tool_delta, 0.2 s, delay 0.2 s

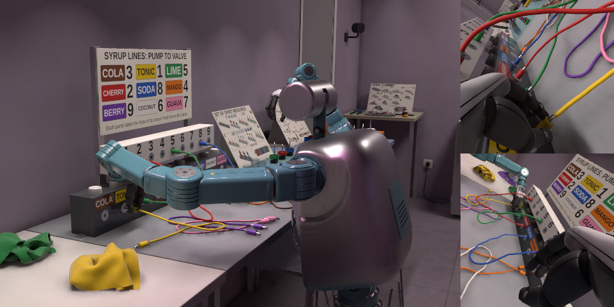R 186 233 2063, -16 98 -12, -87 -19 -45, 25, tips 15 27 125, 24 66 125, 6 67 126. L -298 459 1588, -10 98 15, -40 9 -91, 10, tips 15 -34 124, 23 -59 126, 4 -59 125. Base. Camera 520, 0 18 98, 100 0 0

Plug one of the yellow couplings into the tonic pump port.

R500500500500500500499t500500500i500500500m500499500 L497498502500500500490t503470487i498516494m500515492 B500500500
